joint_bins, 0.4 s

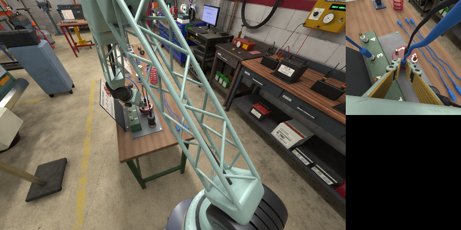R joints -21 43 115 -87 28 137, 837 140 929, 46 -32 -83, -57 -82 0, 18. Torso joints 154. Camera 55 181 1585, 65 -25 -72, -36 -93 0

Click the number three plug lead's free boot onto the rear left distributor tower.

128 128 127 131 128 126 47 128
